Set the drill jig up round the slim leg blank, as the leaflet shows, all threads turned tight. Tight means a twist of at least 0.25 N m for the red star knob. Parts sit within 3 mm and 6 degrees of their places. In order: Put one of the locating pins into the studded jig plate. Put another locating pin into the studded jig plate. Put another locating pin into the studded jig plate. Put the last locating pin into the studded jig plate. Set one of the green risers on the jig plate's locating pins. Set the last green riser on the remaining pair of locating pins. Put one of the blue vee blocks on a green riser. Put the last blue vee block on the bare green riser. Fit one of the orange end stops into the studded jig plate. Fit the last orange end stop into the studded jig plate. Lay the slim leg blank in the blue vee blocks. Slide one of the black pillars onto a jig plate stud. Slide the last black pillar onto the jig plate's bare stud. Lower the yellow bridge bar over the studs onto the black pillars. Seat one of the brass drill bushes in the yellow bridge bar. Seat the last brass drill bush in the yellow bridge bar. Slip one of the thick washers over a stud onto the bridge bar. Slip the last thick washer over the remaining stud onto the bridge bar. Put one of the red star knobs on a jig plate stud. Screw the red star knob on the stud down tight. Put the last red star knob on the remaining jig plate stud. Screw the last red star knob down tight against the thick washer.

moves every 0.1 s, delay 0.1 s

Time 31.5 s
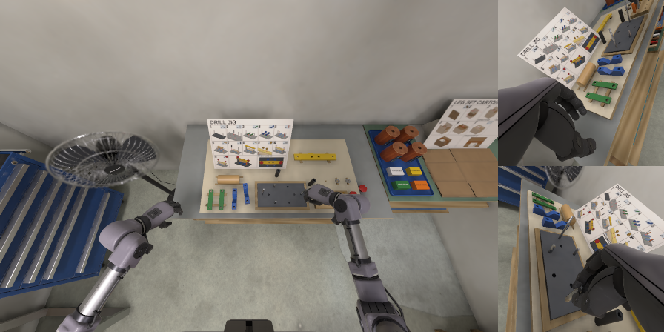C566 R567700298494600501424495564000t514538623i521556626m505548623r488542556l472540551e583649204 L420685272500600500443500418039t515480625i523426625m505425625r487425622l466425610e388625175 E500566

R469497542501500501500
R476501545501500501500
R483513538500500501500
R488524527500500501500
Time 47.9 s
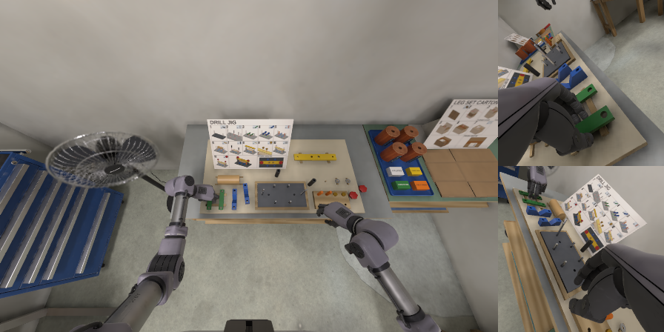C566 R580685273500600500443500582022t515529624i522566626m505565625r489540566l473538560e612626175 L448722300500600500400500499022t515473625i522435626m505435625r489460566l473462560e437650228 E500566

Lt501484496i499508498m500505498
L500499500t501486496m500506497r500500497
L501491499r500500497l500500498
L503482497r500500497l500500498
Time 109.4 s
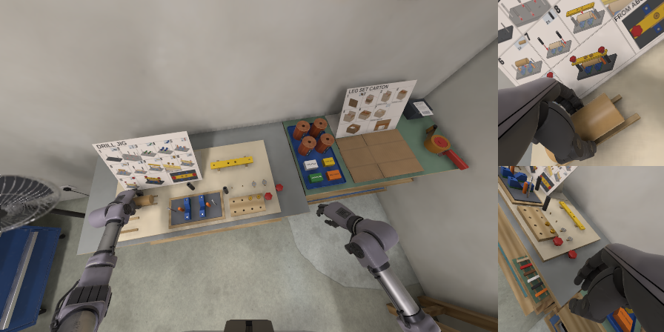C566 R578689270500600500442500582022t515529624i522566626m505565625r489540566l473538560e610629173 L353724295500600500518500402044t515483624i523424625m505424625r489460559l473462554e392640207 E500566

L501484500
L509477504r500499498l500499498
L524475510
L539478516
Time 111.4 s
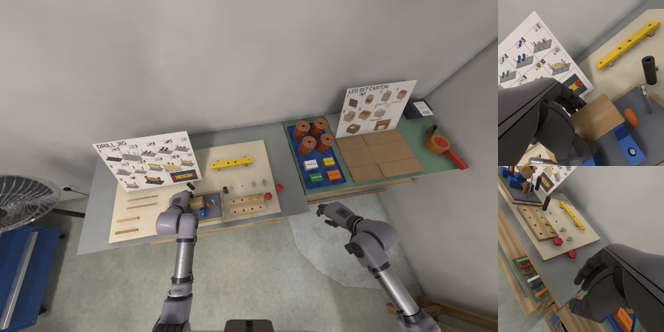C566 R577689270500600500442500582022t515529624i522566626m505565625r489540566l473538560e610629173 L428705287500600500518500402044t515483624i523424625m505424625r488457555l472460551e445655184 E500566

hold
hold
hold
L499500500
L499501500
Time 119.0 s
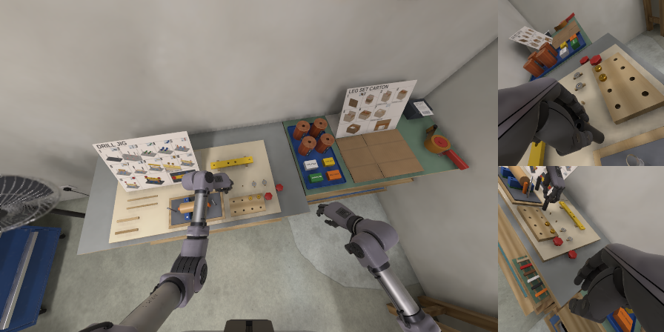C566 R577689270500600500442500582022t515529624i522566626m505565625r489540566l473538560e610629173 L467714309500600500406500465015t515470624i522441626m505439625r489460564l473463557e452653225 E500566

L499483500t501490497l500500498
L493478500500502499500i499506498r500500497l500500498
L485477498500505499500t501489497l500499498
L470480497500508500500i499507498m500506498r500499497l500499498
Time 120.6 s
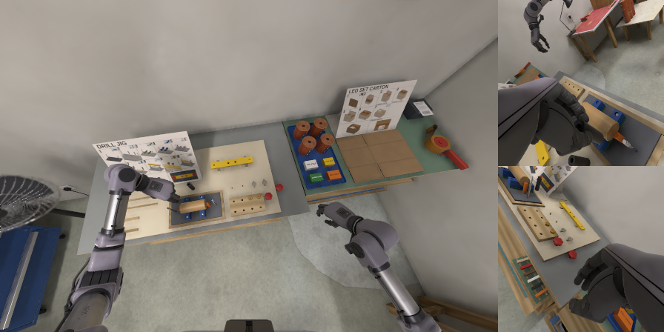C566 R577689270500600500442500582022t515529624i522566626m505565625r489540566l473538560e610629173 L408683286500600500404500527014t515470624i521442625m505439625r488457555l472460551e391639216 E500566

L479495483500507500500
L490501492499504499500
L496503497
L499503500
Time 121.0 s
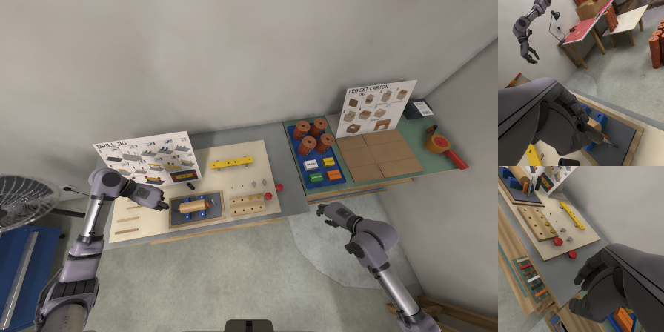C566 R578689270500600500442500582022t515529624i522566626m505565625r489540566l473538560e610629173 L402683281501600500406501534014t515470624i521442625m505439625r488457555l472460551e385635213 E500566

hold
hold
hold
L501500500500500501500
hold
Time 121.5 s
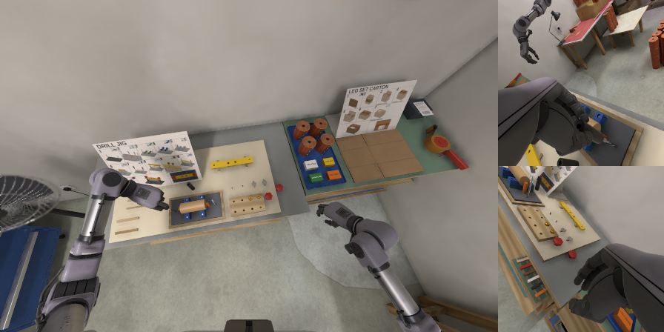C566 R577689270500600500442500582022t515529624i522566626m505565625r489540566l473538560e610629173 L402683281501600500406501534014t515470624i521442625m505439625r488457555l472460551e386635213 E500566

L501502499500500501500
L501504499
L501506500
L500506500
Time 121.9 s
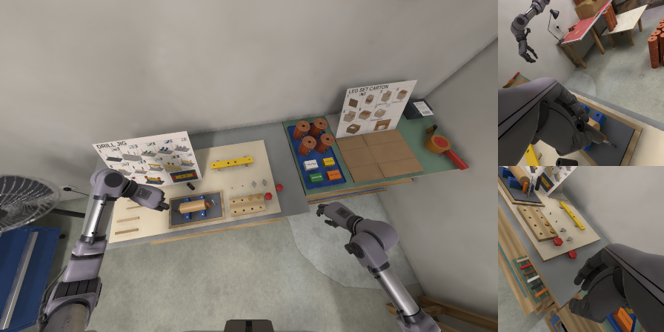C566 R577689270500600500442500582022t515529624i522566626m505565625r489540566l473538560e610629173 L402684281499600500406499534014t515470624i521442625m505439625r488457555l472460551e387636213 E500566

L500504500
hold
L500500500
hold
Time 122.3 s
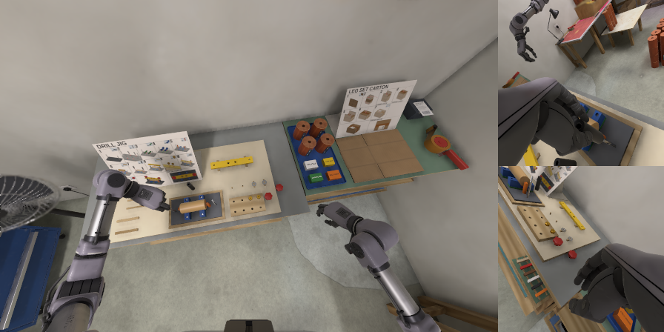C566 R577689270500600500442500582022t515529624i522566626m505565625r489540566l473538560e610629173 L402686281499600500406499534014t515470624i521442625m505439625r488457555l472460551e388637213 E500566

L500501500
L500509500
L500519500
L500528500
L500533500
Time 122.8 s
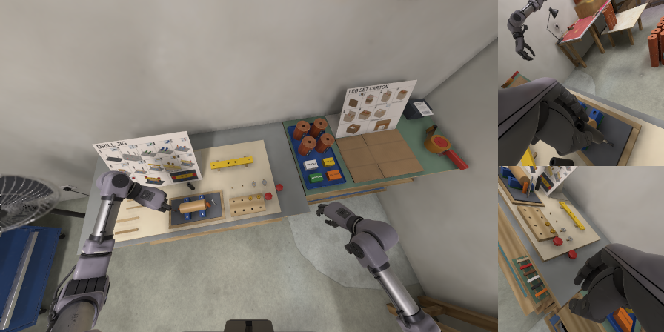C566 R577689270500600500442500582022t515529624i522566626m505565625r489540566l473538560e610629173 L402691281499600500406500534014t515470624i521442625m505439625r488457555l472460551e390639214 E500566

L500534500
L500533500
L500529500
L500523500t502490497i500506498m500504499
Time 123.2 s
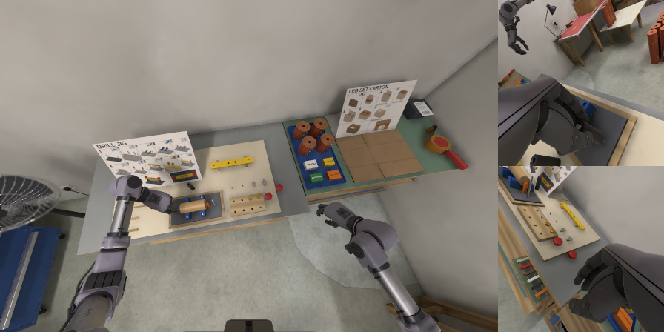C566 R577689270500600500442500582022t515529624i522566626m505565625r489540566l473538560e610629173 L402705281500600500406500534014t515470624i521442625m505439625r488457555l472460551e398643216 E500566

L500512500t500496499i500502499m500501499
L500504500t500501500i500499500m500499500
hold
Lt500501500i500499500m500499500
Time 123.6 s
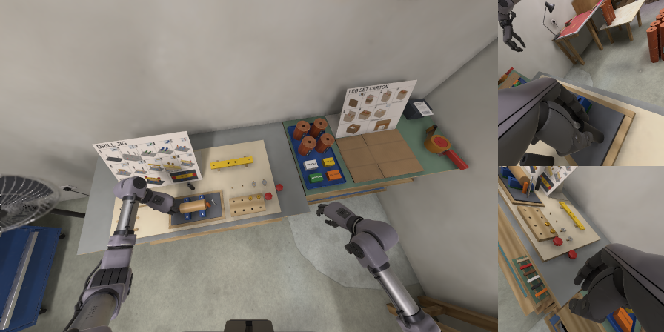C566 R577689270500600500442500582022t515529624i522566626m505565625r489540566l473538560e610629173 L402710281499600500406499534017t515471624i522440625m505438625r488457555l472460551e401645218 E500566

Lt500501500i500499500m500499500
Lt500503500i500497500m500497500
Lt500507500i501491500m500494500r500501503l500501502
Lt500508500i501489500m500491500r500501505l500501504
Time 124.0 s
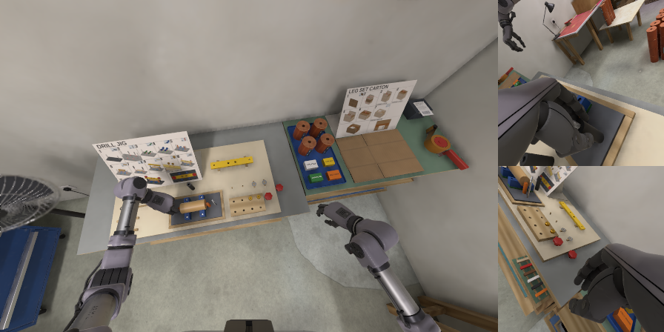C566 R577689270500600500442500582022t515529624i522566626m505565625r489540566l473538560e610629173 L402710281499600500406499534021t515473624i522438625m505436625r488457556l472460551e401645218 E500566

Lt500505500r500501505l500501505
Lt500501500r500501505l500501505
Lr500501505l500501504
L500492500r500501504l500501503
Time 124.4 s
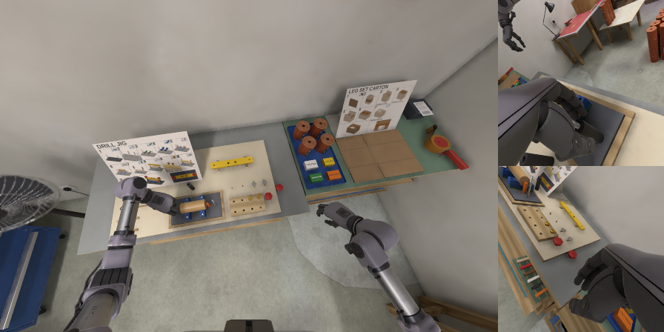C566 R577689270500600500442500582022t515529624i522566626m505565625r489540566l473538560e610629173 L402710281499600500406499534036t515479624i523428625m505428625r488458562l473462556e401645218 E500566

L501483501r500501503l500501502
L504480508500497500500r500501502
L508482517500492500500l500500501
L514488528500487500500
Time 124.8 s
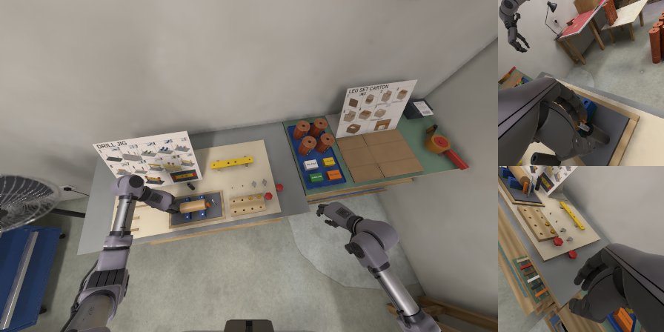C566 R577689270500600500442500582022t515529624i522566626m505565625r489540566l473538560e610629173 L403704283499600500405499531036t515478624i523428625m505428625r489460566l473463559e399644217 E500566

L518496534500484500500
L520500538500483499500
L520500540501482499500
L520500539501482500500
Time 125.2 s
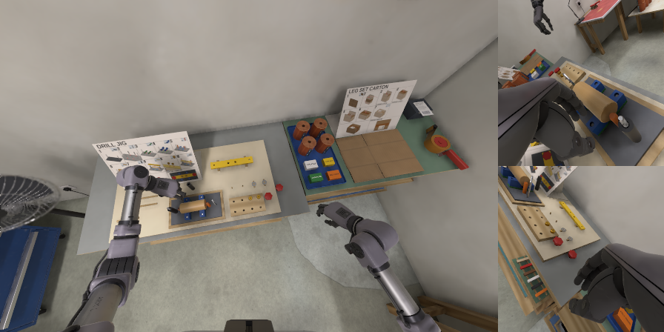C566 R578689270500600500442500582022t515529624i522566626m505565625r489540566l473538560e610629173 L412702300500600500400500505036t515478624i523428625m505428625r489460566l473462560e406645228 E500566

L520501537501482500500
L516502530501486500500
L511503522501490500500
L505503511500495500500
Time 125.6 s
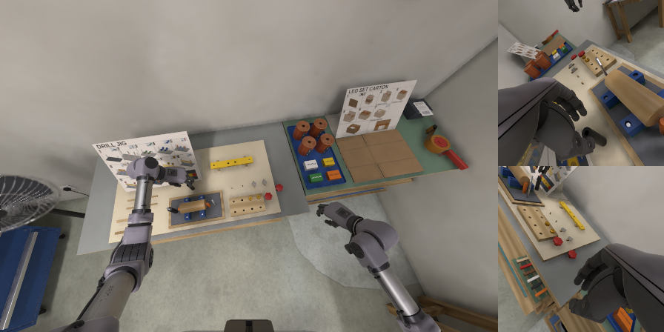C566 R578689270500600500442500582022t515529624i522566626m505565625r489540566l473538560e610629173 L418702312500600500401500486036t515478624i523428625m505428625r489460566l473462560e412645234 E500566

L502501504500498500500
hold
hold
L499507499
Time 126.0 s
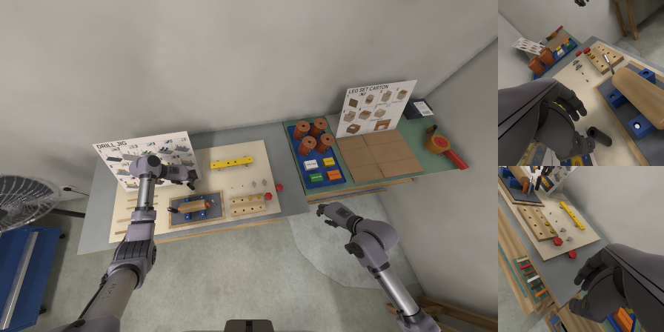C566 R577689270500600500442500582022t515529624i522566626m505565625r489540566l473538560e610629173 L419703314500600500402500482036t515478624i523428625m505428625r489460566l473462560e414645236 E500566

L499514500
L500519500
L500520501t500498500i500501500m500501500
L500519500t500495500i500504500m500504500
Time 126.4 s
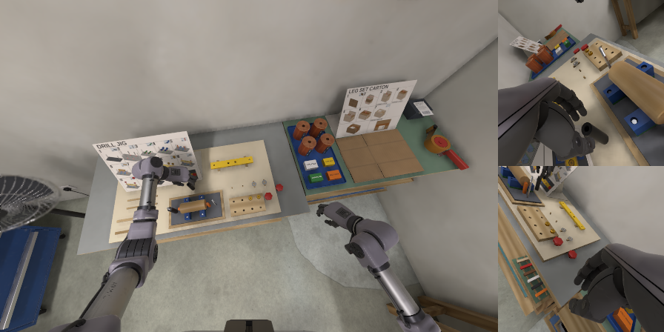C566 R578689270500600500442500582022t515529624i522566626m505565625r489540566l473538560e610629173 L418710314500600500402500483035t515478624i523428625m505428625r489460566l473462560e415645238 E500566

L500515499
L500508499t500496500i500505500m500504500
L500503500t500496500i500505500m500504500
Lt500496500i500505500m500504500
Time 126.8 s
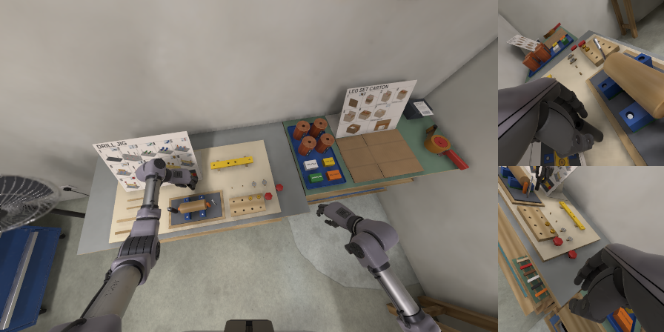C566 R577689270500600500442500582022t515529624i522566626m505565625r489540566l473538560e610629173 L419714314500600500402500483026t515473624i522433625m505432625r489460566l473462560e416645239 E500566

Lt500496500i500505500m500504500
Lt500496500i500505500m500504500
Lt500496500i500505500m500504500
Lt500501500i500501500m500502500
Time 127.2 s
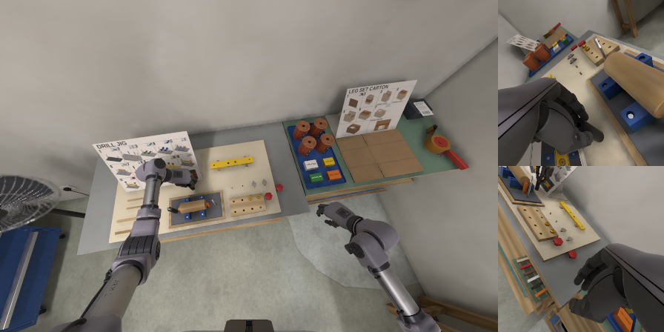C566 R577689270500600500442500582022t515529624i522566626m505565625r489540566l473538560e610629173 L419714314500600500402500483017t515470625i522439626m505437625r489460566l473462560e417645239 E500566

L500500500t501495498i500502499m500502499r500500499
Lt501488496i500504498m500503498r500500497l500500497
Lt501484495i500506497m500505497
Lt501486496i499507498r500500497
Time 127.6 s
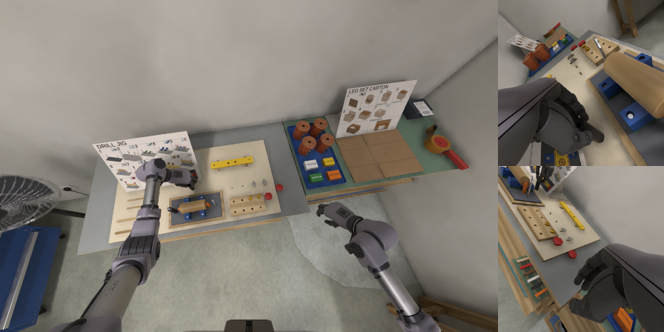C566 R577689270500600500442500582022t515529624i522566626m505565625r489540566l473538560e610629173 L419714314500600500402500483015t515468624i522439625m505437625r489460564l473462558e417645239 E500566

Lt501488497m500506498r500500497l500500498
L500497500l500500498
L500489500r500500497l500500498
L501481499r500500497l500500498
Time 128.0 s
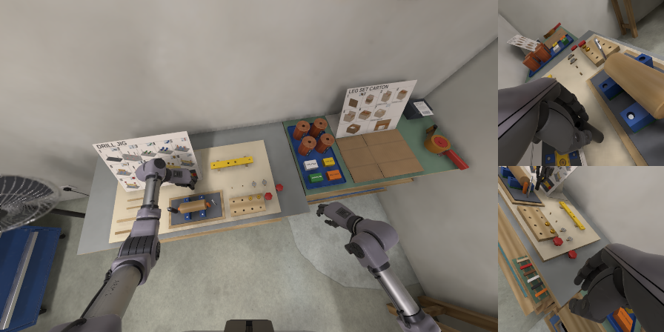C566 R578689270500600500442500582022t515529624i522566626m505565625r489540566l473538560e610629173 L419713314500600500402500483014t515468624i522439625m505437625r489460561l473462555e416645239 E500566

L506477496500498500500
L514476491500496500500r500499497l500499498
L524476484500493500500
L532476479500491500500
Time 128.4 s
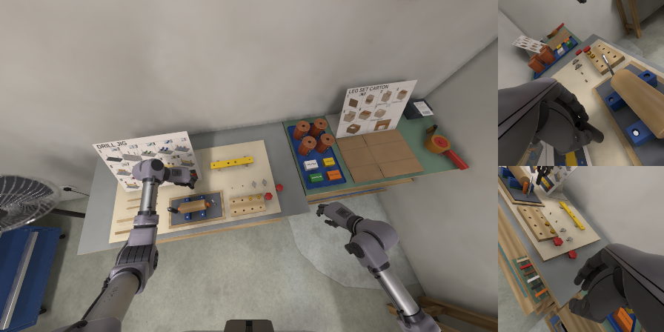C566 R577689270500600500442500582022t515529624i522566626m505565625r489540566l473538560e610629173 L422703311499600500402500479014t515468624i522439625m505437625r488459557l473462553e415647233 E500566

L536476476500490499500t502487496r500499499l500499498
L536476476500490499500
L537474476499490499500
L536475477499490500500
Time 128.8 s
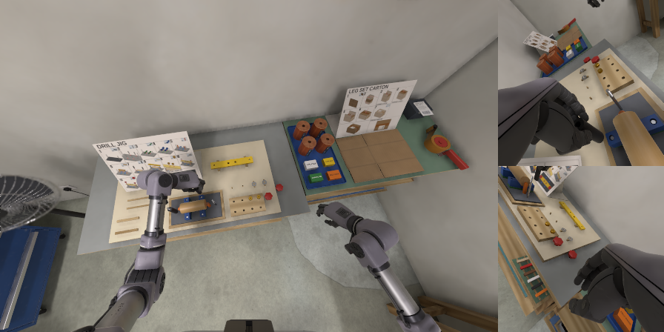C566 R577689270500600500442500582022t515529624i522566626m505565625r489540566l473538560e610629173 L437693301500600501406500465014t515468624i522439625m505437625r488458556l472461551e421653218 E500566

L536476477500490500500
L532480479500491500500
L523487485499494499500
L515494491499496500500
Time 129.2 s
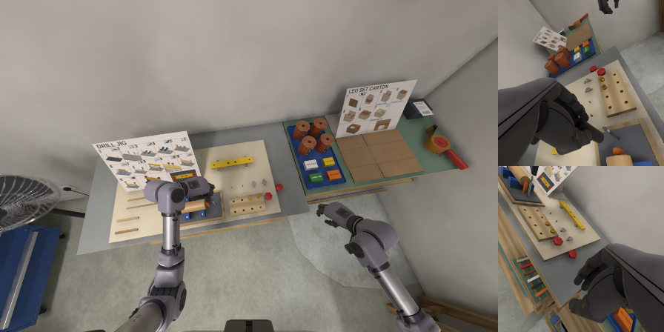C566 R578689270500600500442500582022t515529624i522566626m505565625r489540566l473538560e610629173 L451683292500600501412500452014t515468624i522439625m505437625r488458556l472461551e437657208 E500566

L506500496500498500500
L503502498
hold
hold
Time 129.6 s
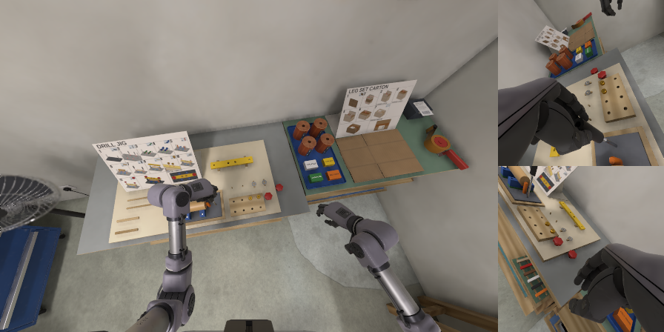C566 R577689270500600500442500582022t515529624i522566626m505565625r489540566l473538560e610629173 L454683290500600501414500450014t515468624i522439625m505437625r488458556l472461551e444657205 E500566

L500501501
L500503501
L500505500500500499500
L500506500
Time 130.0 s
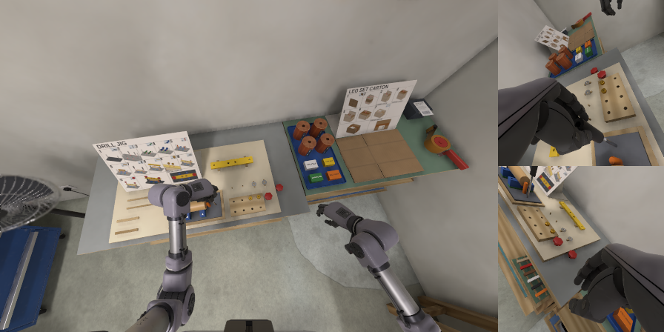C566 R577689270500600500442500582022t515529624i522566626m505565625r489540566l473538560e610629173 L454684291500600500414500450014t515468624i522439625m505437625r488458556l472461551e444657205 E500566

L500506500
L500504500
hold
hold
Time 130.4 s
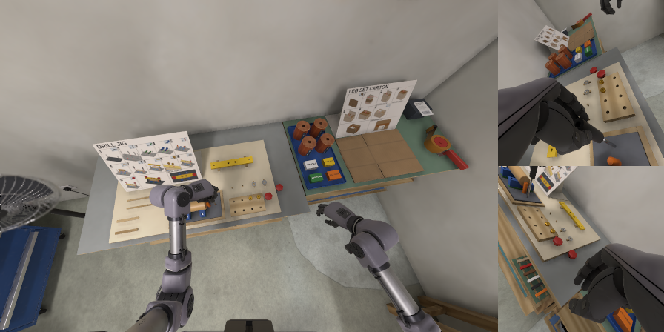C566 R578689270500600500442500582022t515529624i522566626m505565625r489540566l473538560e610629173 L454686290501600500414501450014t515468624i522439625m505437625r488458556l472461551e443657204 E500566

hold
L500510500
L500520500
L500528500
L500532500
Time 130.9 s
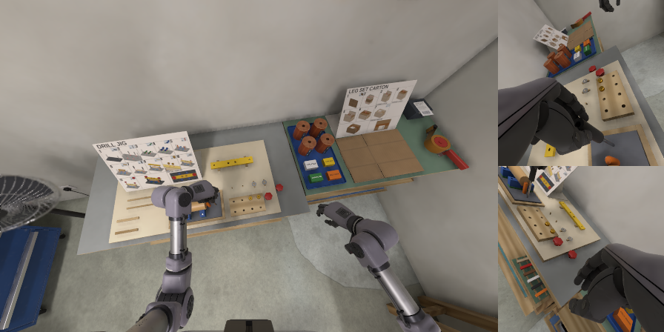C566 R577689270500600500442500582022t515529624i522566626m505565625r489540566l473538560e610629173 L454690290501600500414501450014t515468624i522439625m505437625r488458556l472461551e443657203 E500566

L500535500
L500533500
L500529500
L500522500t502491497i500505498m500505498r500499500l500499500
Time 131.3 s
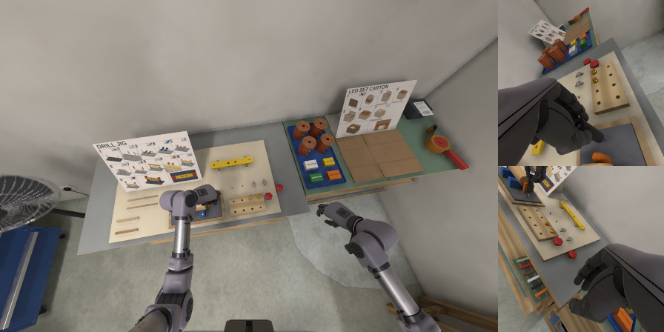C566 R577689270500600500442500582022t515529624i522566626m505565625r489540566l473538560e610629173 L454704291501600500414501450014t515468624i522439625m505437625r488458556l472461551e443657202 E500566

L500513500t501497499i500502499m500502499r500499500
Lt500501500i500499500m500499500r500501500l500501500
Lr500501500l500501500
Li500499500m500498500
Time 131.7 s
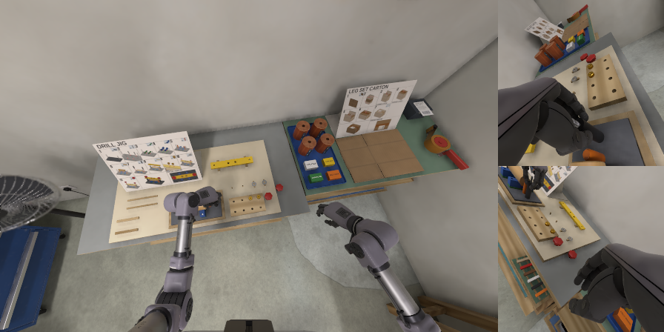C566 R577689270500600500442500582022t515529624i522566626m505565625r489540566l473538560e610629173 L454710291501600500414501450016t515469624i522439625m505437625r488457556l472460551e443657202 E500566

Lt500501500i500499500
Lt500503500i500497500m500497500
Lt500508500i501491500m500494500r500501503l500501502
Lt500508500i501491500m500492500r500501505l500501504
Lm500495500r500502506l500501506
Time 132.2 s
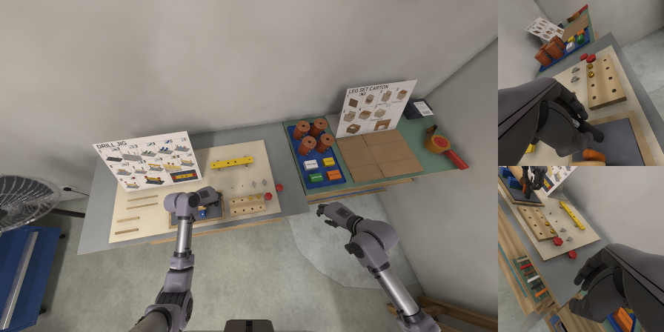C566 R577689270500600500442500582022t515529624i522566626m505565625r489540566l473538560e610629173 L454710291501600500414501450024t515473624i522434625m505433625r488458557l473461551e443657202 E500566

Lr500501506l500500506
L500495500r500500505l500500504
L500485500l500500503
L498478503500498500500t500503500i500497500m500497500r500500502
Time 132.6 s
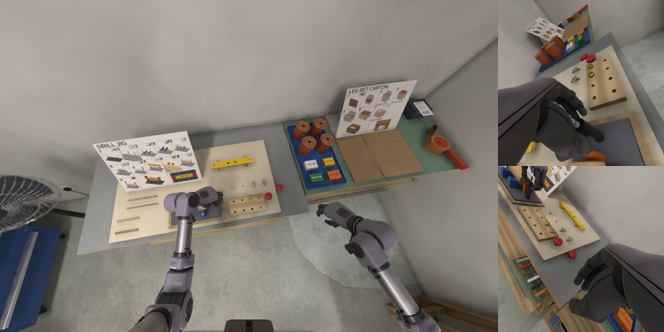C566 R577689270500600500442500582022t515529624i522566626m505565625r489540566l473538560e610629173 L454709291501600500414501450035t515478624i523428625m505428625r489460565l473462558e443657202 E500566

L496477510500493500500t500507500i501494500m500494500
L493481518500487500500t500509500i501491500m500491500
L492487524500483500500
L490490527500481500500
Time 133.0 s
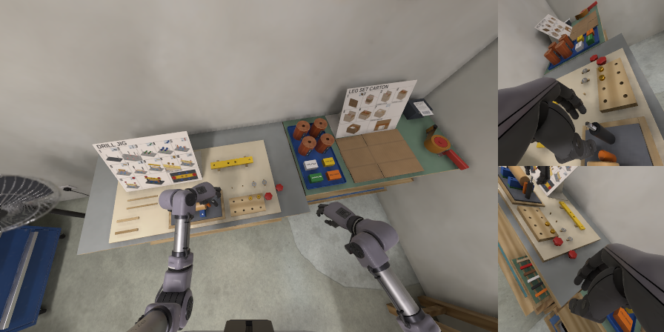C566 R577689270500600500442500582022t515529624i522566626m505565625r489540566l473538560e610629173 L453701294501600501419501442047t515484624i523422625m505422625r489460566l473462560e443657203 E500566

L490491528500480500500i500499500
L490491527500480500500
L491491527500480500500
L490490528500480501500
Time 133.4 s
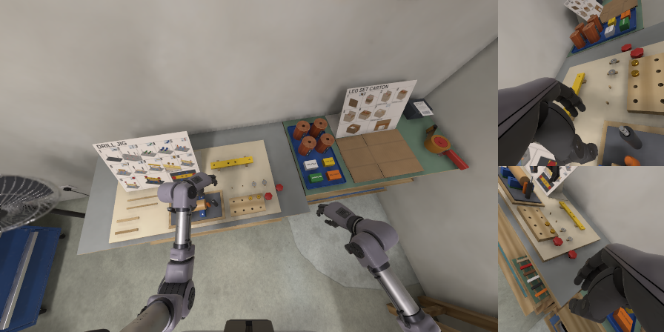C566 R577689270500600500442500582022t515529624i522566626m505565625r489540566l473538560e610629173 L448697306501600500439501421054t515488624i524419625m505418625r489460566l473462560e444657209 E500566

L490491527500480501500
L490491527500480501500
L490491527500481500500
L491491527500481500500
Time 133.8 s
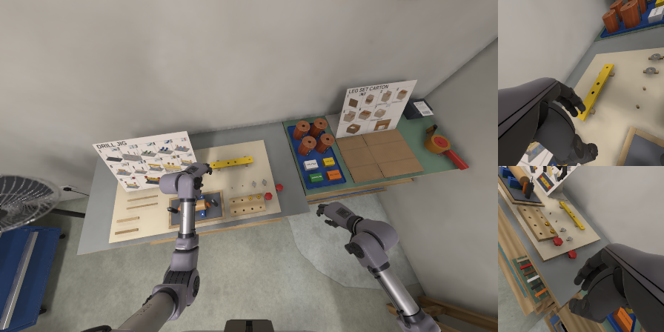C566 R577689270500600500442500582022t515529624i522566626m505565625r489540566l473538560e610629173 L444693317500600500464500407054t515488624i524419625m505418625r489460566l473462560e447656217 E500566

L490490528500480501500
L491491527500480501500
L490491527501480501500
L491491526501481501500
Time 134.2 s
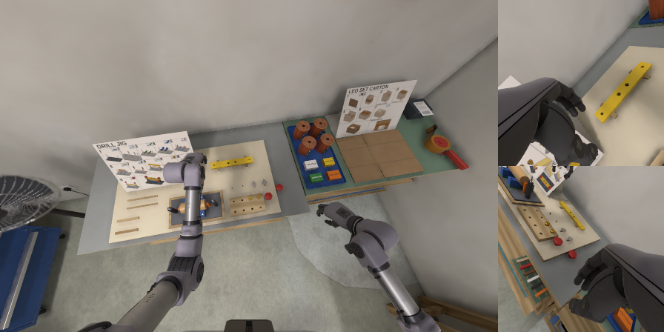C566 R578689270500600500442500582022t515529624i522566626m505565625r489540566l473538560e610629173 L440689329501600500492500400054t515488624i524419625m505418625r489460566l473462560e450653227 E500566

L492492524500483501500
L494494517500488501500
hold
L499500501500499500500
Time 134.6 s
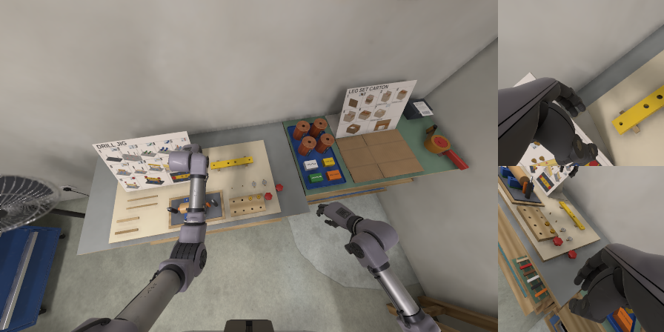C566 R577689270500600500442500582022t515529624i522566626m505565625r489540566l473538560e610629173 L436686339500600500517500402054t515488624i524419625m505418625r489460566l473462560e452650236 E500566

hold
hold
B501497500
B505487500
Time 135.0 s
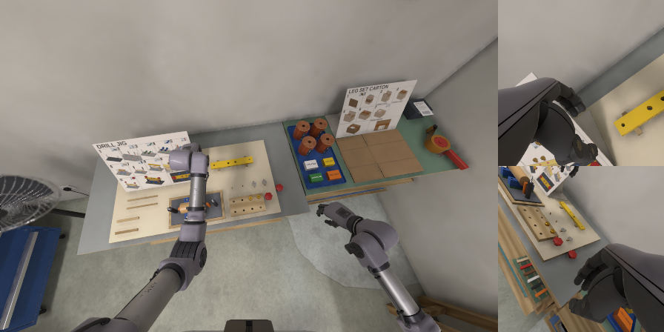C566 R577689270500600500442500582022t515529624i522566626m505565625r489540566l473538560e610629173 L436686339500600500517500402054t515488624i524419625m505418625r489460566l473462560e452650236 E500566

B510472500
B516458500
B519450499
B520447499
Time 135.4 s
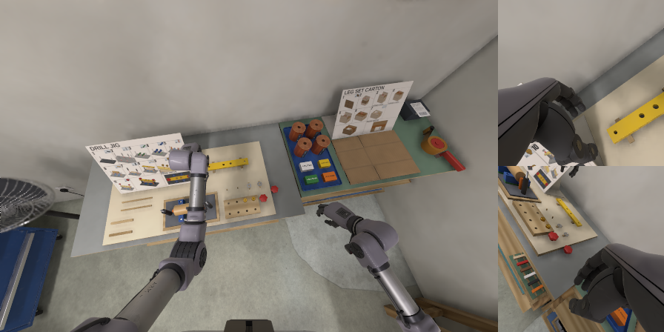C566 R581686273500600500443500582022t515529624i522566626m505565625r489540566l473538560e613626176 L440683343500600500517500401054t515488624i524419625m505418625r489460566l473462560e455646240 E500566

B520448500
B518454500
B513466500
B507481500
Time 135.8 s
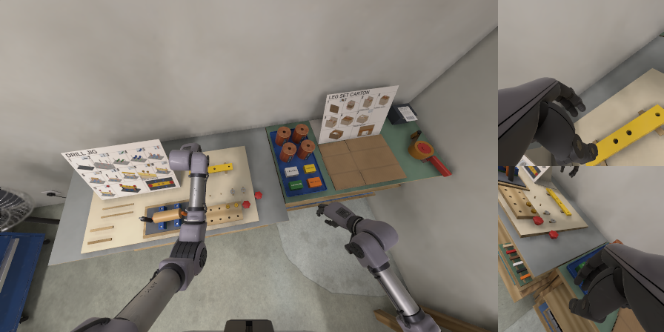C567 R583691274500600500443500582022t515529624i522566626m505565625r489540566l473538560e615632177 L442688344500600500516500401054t515488624i524419625m505418625r489460566l473462560e457652242 E500566

hold
hold
hold
hold
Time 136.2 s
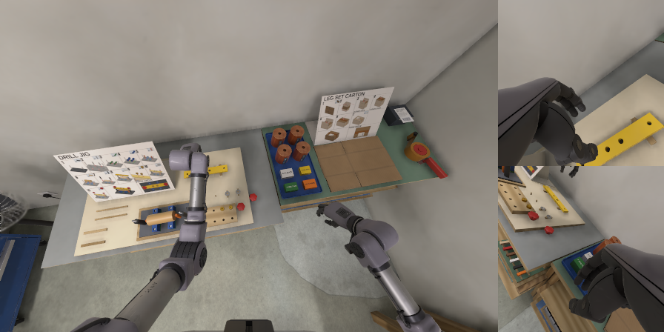C565 R579688272500600500443500582022t515529624i522566626m505565625r489540566l473538560e611629174 L438685341500600500517500401054t515488624i524419625m505418625r489460566l473462560e453649238 E500566

hold
hold
hold
L500510500
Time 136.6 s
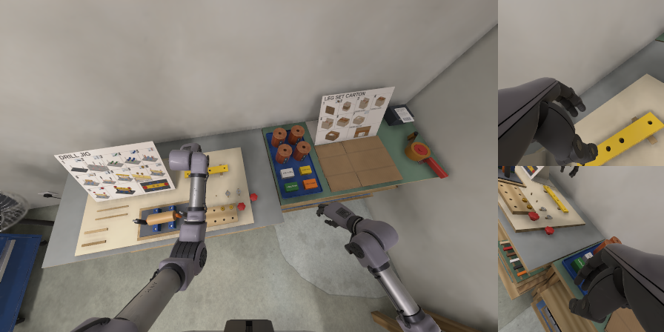C565 R579688272500600500443500582022t515529624i522566626m505565625r489540566l473538560e611629174 L438685341500600500517500401054t515488624i524419625m505418625r489460566l473462560e453649238 E500566

L500521500
L499536500
L499545500
L499550500
